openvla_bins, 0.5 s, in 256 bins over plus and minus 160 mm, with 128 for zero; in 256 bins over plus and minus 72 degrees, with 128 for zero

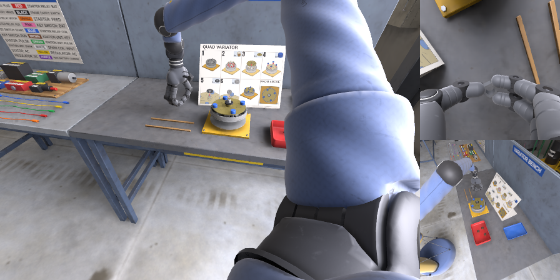R -143 -180 910, 0 77 64, -61 50 -61, 11, tips 0 -20 158, 15 11 160, -15 15 160. Base. Head -43 39. Camera 483, 0 -77 -63

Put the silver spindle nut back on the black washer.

165 109 89 129 77 85 0 128 129 127 128 127 127 128 126 127 128 128 128 128 128
